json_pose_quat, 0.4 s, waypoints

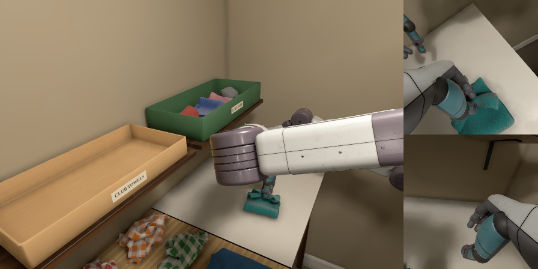R 674 -263 904, 17 34 -92, 96 -26 8, 44, tips 21 26 153, 30 90 155, 5 91 155. L 556 -76 833, -6 34 -94, -17 92 35, 6, tips 23 -44 153, 30 -70 154, 6 -70 154. Base. Camera 200 774 1518, 57 -71 -41, -79 -61 -5
{"right": {"position": [0.674, -0.263, 0.904], "rotation": [0.084, -0.773, -0.603, -0.176], "gripper": 0.044, "thumb": [0.021, 0.026, 0.153], "index": [0.030, 0.090, 0.155], "middle": [0.005, 0.091, 0.155]}, "left": {"position": [0.556, -0.076, 0.833], "rotation": [0.017, 0.089, -0.980, -0.175], "gripper": 0.006, "thumb": [0.023, -0.044, 0.153], "index": [0.030, -0.070, 0.154], "middle": [0.006, -0.070, 0.154]}, "base": [0.000, 0.000, 0.000]}

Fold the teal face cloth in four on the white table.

{"right": {"position": [0.674, -0.262, 0.904], "rotation": [0.085, -0.771, -0.605, -0.176], "index": [0.030, 0.089, 0.155]}, "left": {"position": [0.555, -0.078, 0.831], "rotation": [0.016, 0.089, -0.980, -0.178], "gripper": 0.000, "thumb": [0.023, -0.056, 0.149], "index": [0.030, -0.064, 0.152], "middle": [0.006, -0.067, 0.153]}, "base": [0.001, 0.000, 0.000]}
